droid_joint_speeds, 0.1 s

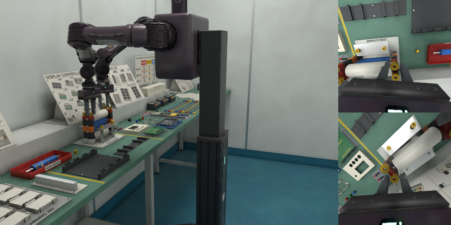R joints 106 12 -135 79 -51 23 -166, 554 -108 183, 0 0 -100, 58 81 0, 30. L joints 92 17 -110 81 -71 5 144, 517 69 182, 0 0 -100, 18 98 0, 30. Torso joints 854. Base. Camera -420 1302 525, 37 -90 -22, -93 -38 -1

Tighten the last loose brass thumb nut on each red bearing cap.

[0.00, 0.00, 0.00, 0.00, 0.00, 0.00, 0.00, 0.87, 0.00, 0.00, 0.00, 0.00, 0.00, 0.00, 0.00, 0.89, 0.000, 0.000, 0.000, 0.00]
